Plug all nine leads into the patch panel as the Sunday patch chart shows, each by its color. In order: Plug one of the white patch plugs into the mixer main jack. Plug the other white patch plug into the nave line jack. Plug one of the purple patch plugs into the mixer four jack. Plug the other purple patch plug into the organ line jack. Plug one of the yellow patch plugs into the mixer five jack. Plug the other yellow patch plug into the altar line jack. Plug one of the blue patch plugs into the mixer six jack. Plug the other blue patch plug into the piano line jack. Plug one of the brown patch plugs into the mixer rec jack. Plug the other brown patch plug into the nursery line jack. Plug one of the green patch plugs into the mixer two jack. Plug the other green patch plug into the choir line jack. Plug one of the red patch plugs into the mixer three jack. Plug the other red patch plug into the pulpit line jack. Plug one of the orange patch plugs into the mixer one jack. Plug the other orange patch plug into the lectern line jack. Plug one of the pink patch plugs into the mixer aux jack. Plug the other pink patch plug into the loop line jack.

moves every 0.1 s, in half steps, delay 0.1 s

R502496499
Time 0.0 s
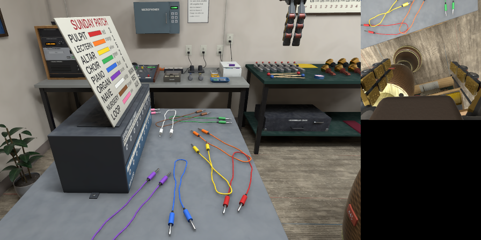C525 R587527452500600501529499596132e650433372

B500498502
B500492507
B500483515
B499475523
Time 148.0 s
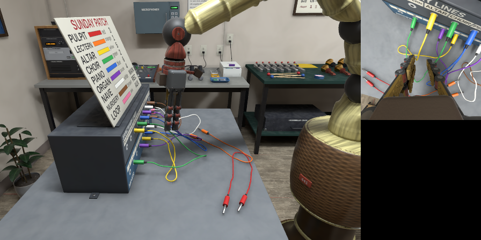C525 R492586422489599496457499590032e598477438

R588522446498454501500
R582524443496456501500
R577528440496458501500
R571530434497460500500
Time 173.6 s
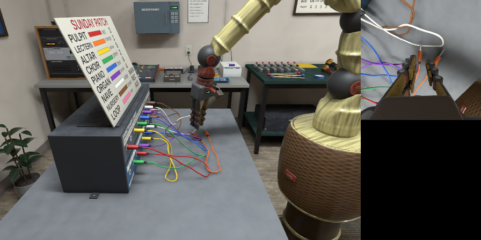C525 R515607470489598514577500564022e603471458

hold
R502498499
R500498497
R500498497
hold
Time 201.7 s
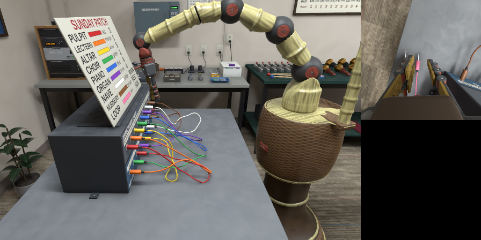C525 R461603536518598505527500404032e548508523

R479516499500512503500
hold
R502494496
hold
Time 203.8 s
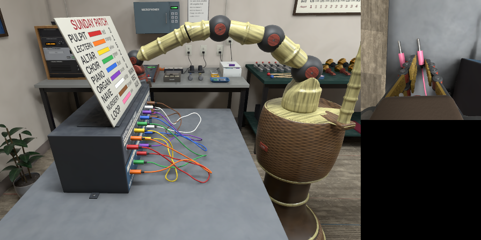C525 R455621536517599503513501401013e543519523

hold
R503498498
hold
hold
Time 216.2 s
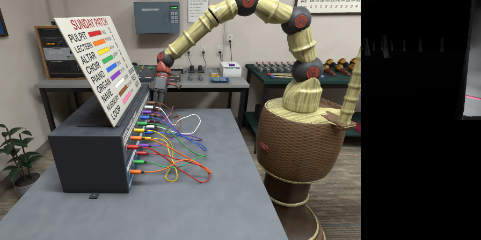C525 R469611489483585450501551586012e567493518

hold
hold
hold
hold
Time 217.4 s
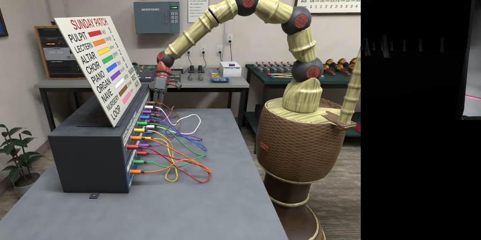C525 R469611489483585450501551586012e567493518

hold
hold
hold
hold
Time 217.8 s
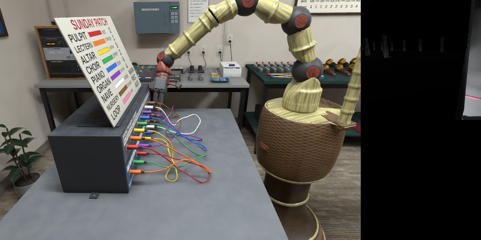C525 R469611489483585450501551586012e567493518

hold
hold
hold
hold
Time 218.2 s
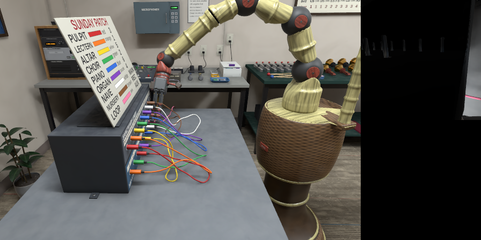C525 R469611489483585450501551586012e567493518

hold
hold
hold
hold
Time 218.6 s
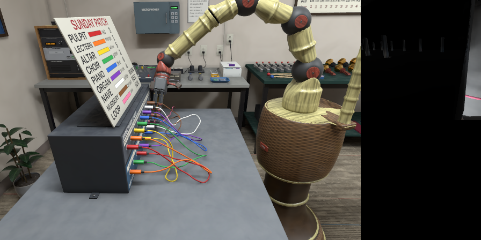C525 R469611489483585450501551586012e567493518

hold
hold
hold
hold
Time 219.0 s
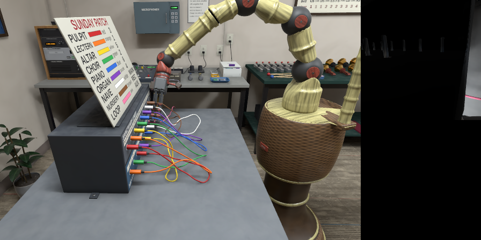C525 R469611489483585450501551586012e567493518

hold
hold
hold
hold
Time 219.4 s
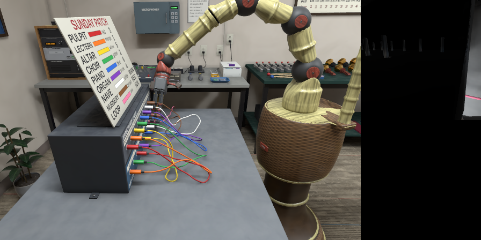C525 R469611489483585450501551586012e567493518

hold
hold
hold
R499496498501502502510
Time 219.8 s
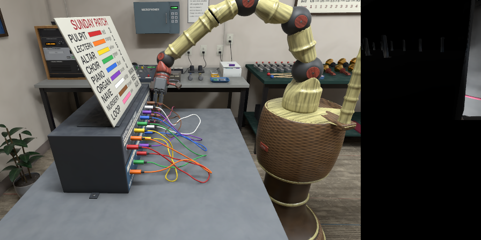C525 R469611489483585450501551586012e567493518

R499496498501502502506
hold
hold
R500496500498500501500
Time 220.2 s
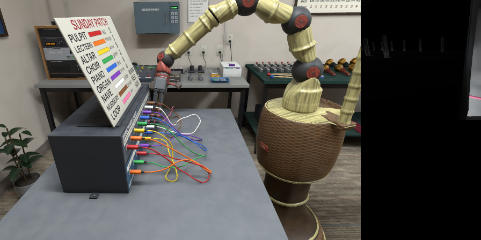C525 R468611489483585451501550586017e567493518

hold
R505492503
R510478510
R518462519
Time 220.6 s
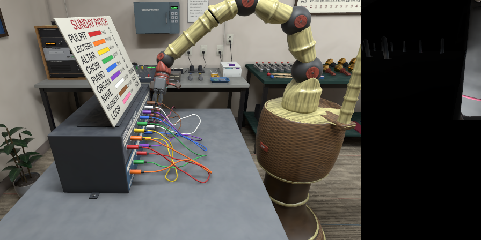C525 R468610490483585450501551586018e568492519

R531448527
R542442531502502499511
R547444544506512498500
R546452558509526495500
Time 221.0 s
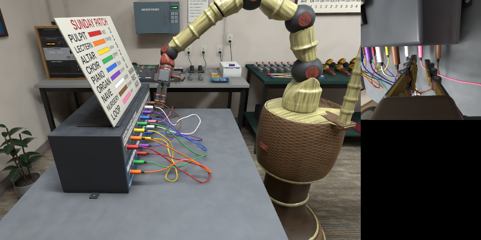C525 R475600496482585451503550586018e578484521

R539466576514546492500
R532480592519562488500
R524488598519570482500
R521488601520572480500
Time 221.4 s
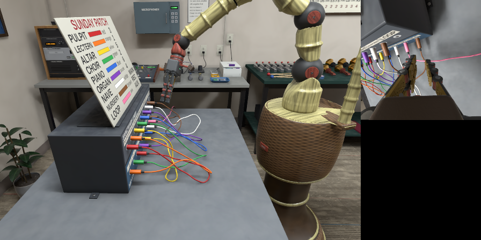C525 R482594513472591468537541584029e590475522

R519490599518572478500
R520494596514570476500
R519500592513570475500
R515506587510572474500
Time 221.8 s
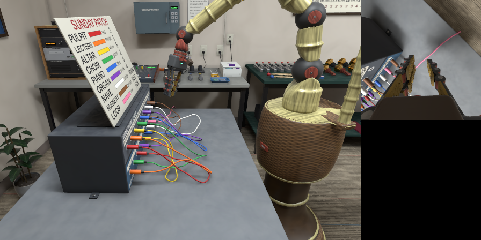C525 R486593534477597491579524557029e590473523

R512518577506572472500
R511530565502568473500
R505542542501558479500
R502544519500544484500
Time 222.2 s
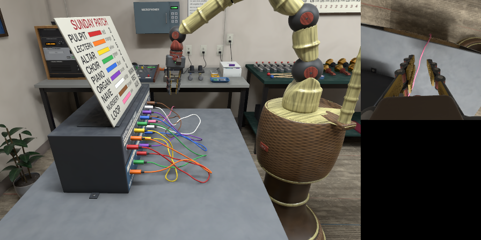C525 R488598549494600501599506512029e580479528

R502528503501524492500
hold
hold
R504496499500500500500
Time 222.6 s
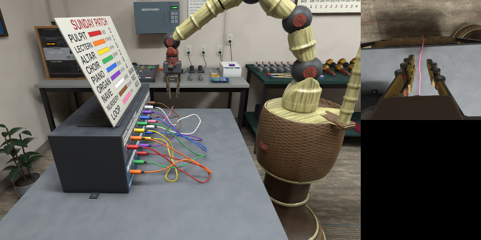C525 R487603551500600502600500496029e577481528

hold
R499508496500504500492
R499526488500512500500
R499542486502516499500
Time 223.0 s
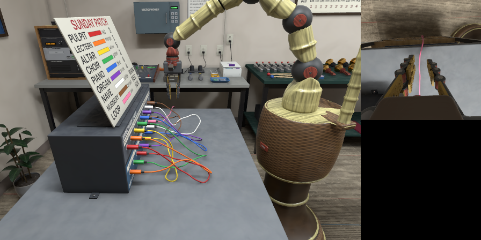C525 R487605550500600502600500494029e575483528

R499550488502512499500
R499546493500508500500
R502540496
R503524498
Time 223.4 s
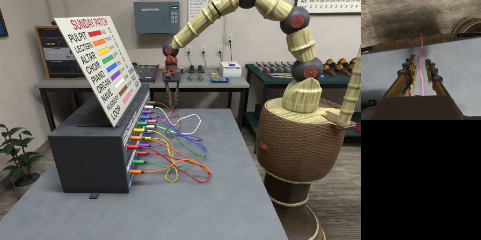C525 R486616548501600502599499486021e570487529

R504510499
hold
hold
R503498498501500502478
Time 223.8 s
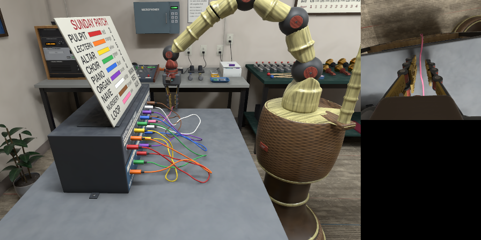C525 R487618548501600502599499486021e570488529

hold
R503498498500500500500
hold
R503496500
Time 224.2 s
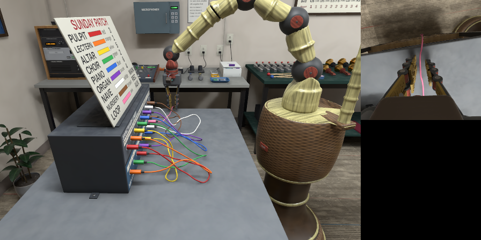C525 R487618548501600502599500486020e570488529

hold
hold
hold
hold
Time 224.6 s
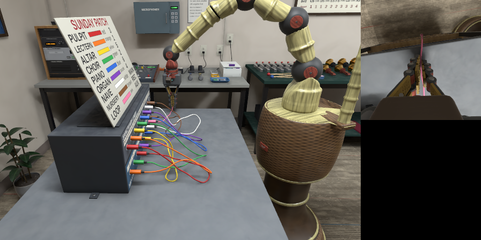C525 R487618548501600502599500486003e570488529

hold
hold
hold
R502498496
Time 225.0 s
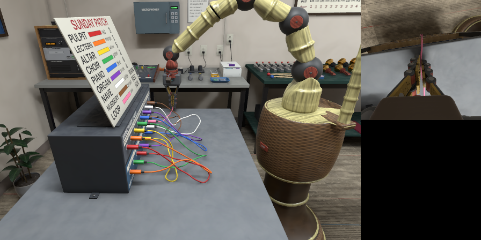C525 R487618548501600502599500486002e570488529

hold
hold
hold
hold
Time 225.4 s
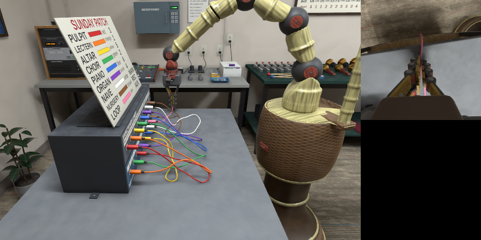C525 R487619548501600502599500486002e570488528

hold
hold
hold
hold
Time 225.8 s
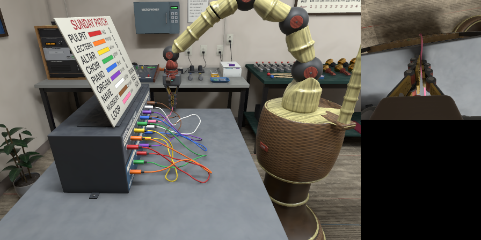C525 R487619548501600502599500486002e570488528

hold
hold
R503472488
R505444473
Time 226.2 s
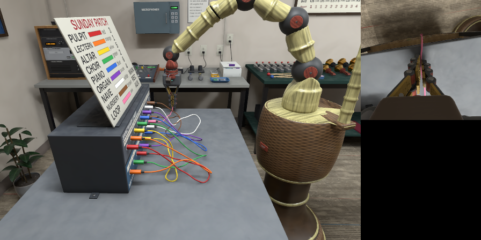C525 R487618548501600502599499486002e571487528

R504420463
R506416459
R505418461
R506424459
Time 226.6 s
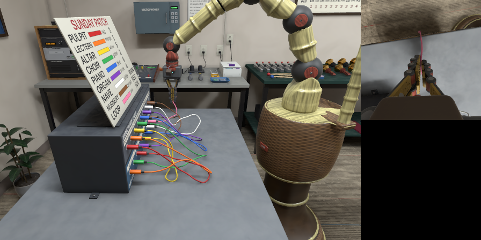C525 R487603540500600503599500486002e578480523

R508430458499502498500
R508434458
R508438458500502500500
R508442458500502500500
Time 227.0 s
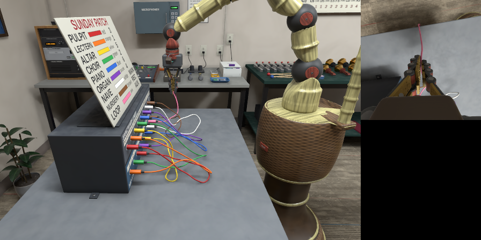C525 R489589532500600502599500485002e584474519

R508442455
R509444457499502498500
R513450455500504500500
R514456453500504500500
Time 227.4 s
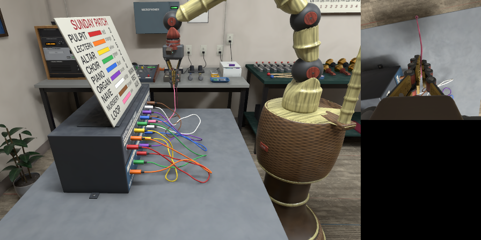C525 R490578523500600503599500483002e589470515

R515464450500504500500
R515470450497506500500
R517478451499506498500
R520482454499506498500
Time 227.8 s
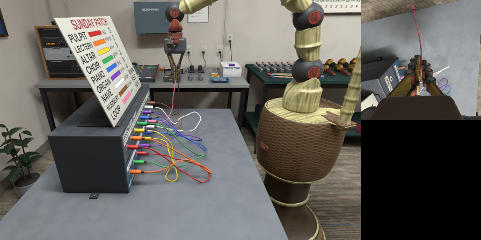C525 R493571512500600502598500479002e593468512

R521486453500508500500
R521488453500508500500
R520492448500508500500
R522496444497510500500
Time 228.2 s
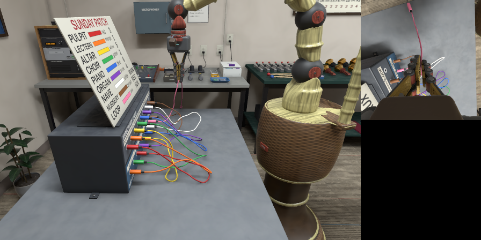C525 R497569502500600503597500474002e596466508

R526504442497512500500
R527510441500512500500
R527516441500514500500
R527520438500516500500
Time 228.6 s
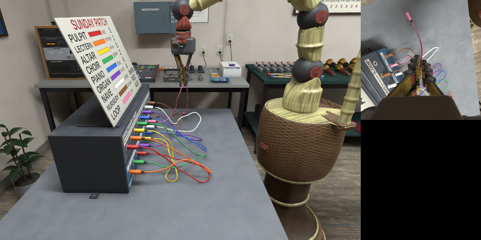C525 R502571490501600503594500466002e599465505

R530530441499516498500
R530540448499516498500
R529554462498516501500
R526562475498516501500
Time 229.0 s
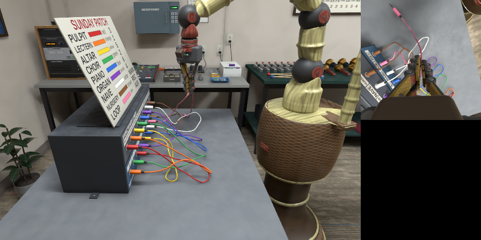C525 R508579478501600503589500455002e599466501

R527572486498514501500
R523576494498514501500
R524578499500512500500
R522574498500512500500
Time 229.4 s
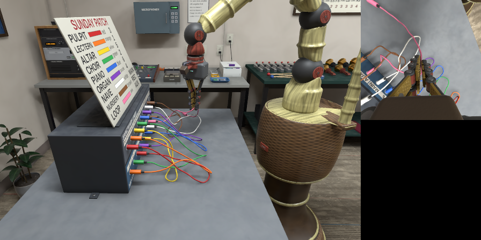C525 R513595474501600502584500446002e596470499

R522568498500510500500
R517554499498508501500
R511530501498506501500
hold
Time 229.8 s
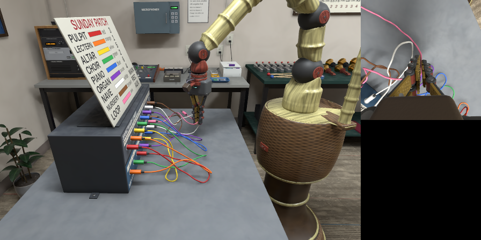C525 R516608474501600502580500440002e593473497

hold
hold
hold
hold
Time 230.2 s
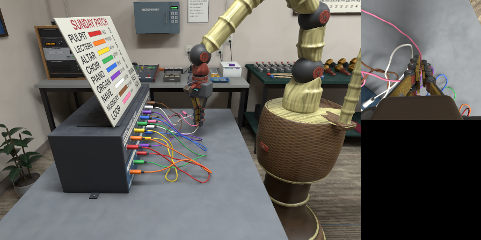C525 R517609474501600502580500440002e593473497

hold
R499498506
hold
hold
R501496502
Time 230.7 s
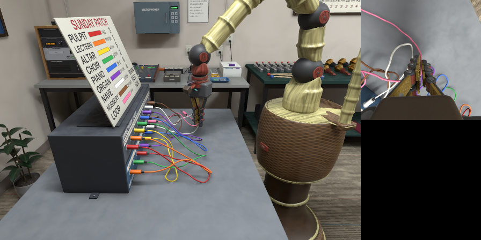C525 R516609474501600502580500439002e593473497

hold
R505504503
R512516506
R516524508
R516526508
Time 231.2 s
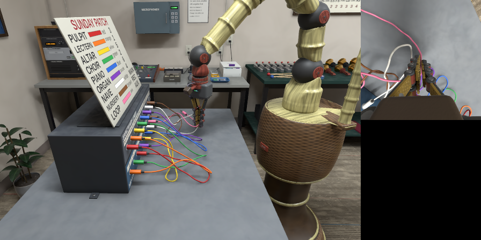C525 R518611475501600502580500440002e593474497

R513520507500500500518
hold
hold
hold
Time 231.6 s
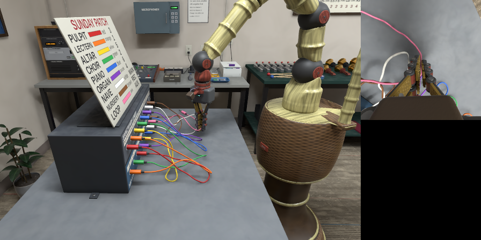C525 R520615475501600502580500440002e592474497

hold
hold
hold
hold
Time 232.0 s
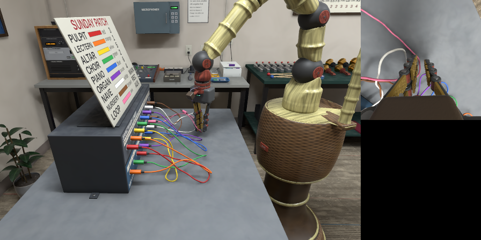C525 R519615475501600502580500440020e592474497

R501484502500500500512
R501458502
R501434504500498500500
R500418510500496500500
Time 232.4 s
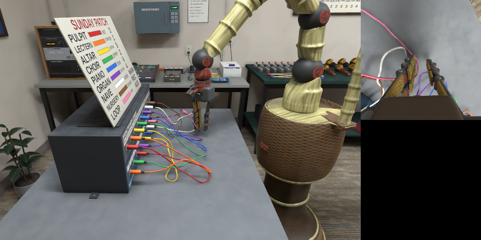C525 R519610475501600502580500440032e596471498

R493426531500484500500
R483448566502466499500
R475474598503452498500
R469488613503444498500
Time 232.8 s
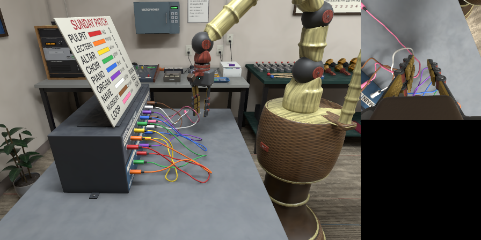C525 R517597485501600503589501454032e600468504

R472498616503440498500
R473500615504438499500
R473500615506438501500
R472500616507438502500
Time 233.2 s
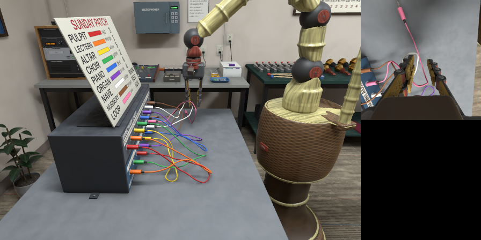C525 R510597508501600505600500496032e596469511

R474512609506444501500
R478532596504452502500
R486548570504464502500
R498552540506482501500
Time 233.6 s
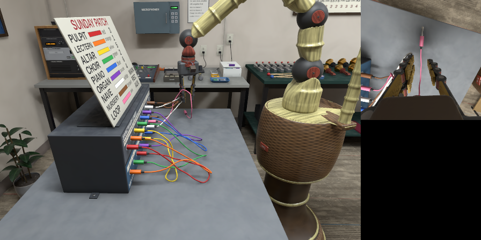C525 R504601528497600506594501535033e591472518

R510542523
R515524519
hold
hold
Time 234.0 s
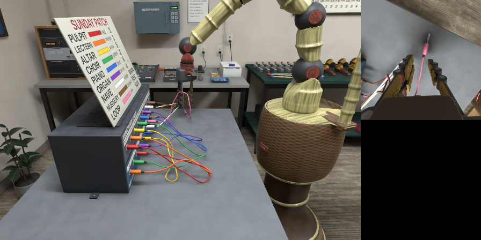C525 R503607530495600507591502542034e589473518

hold
hold
R507506499
R504504482
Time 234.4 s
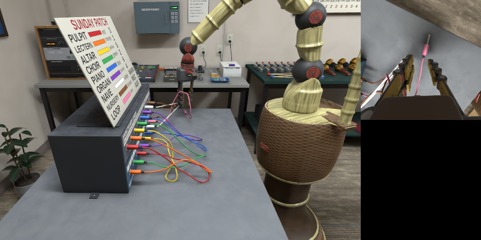C525 R503607530494600507591502542034e589473518

R502500470
R504494463
R517484464
R531474471
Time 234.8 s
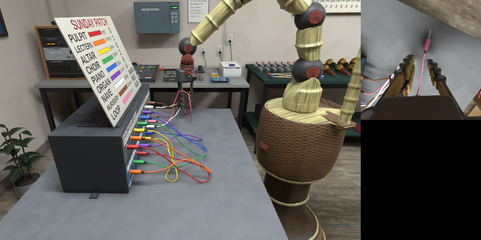C525 R503607524496600508592500539032e590473515

R538470480
R539474488
R522484493
hold
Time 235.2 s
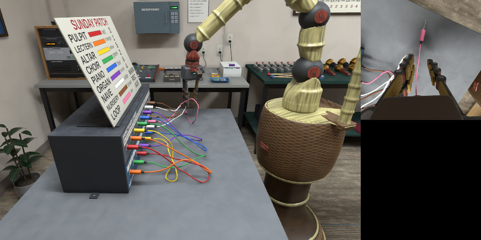C525 R511601520496600509592500539032e597469513

R500498500499500498500
hold
hold
hold
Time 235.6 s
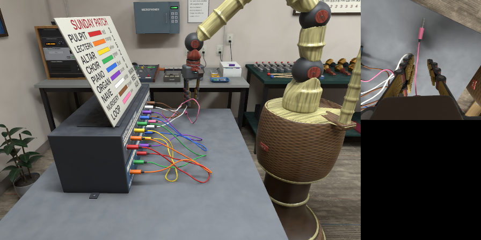C525 R510601520497600508592500539032e597469513

hold
R504498499
hold
R503496498
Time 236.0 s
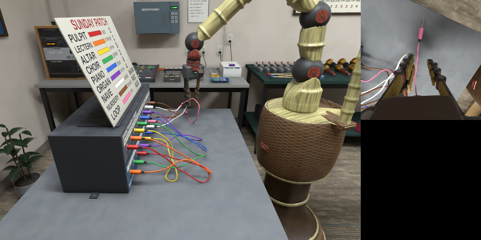C525 R511601520497600508592500539032e597469513

hold
hold
hold
hold
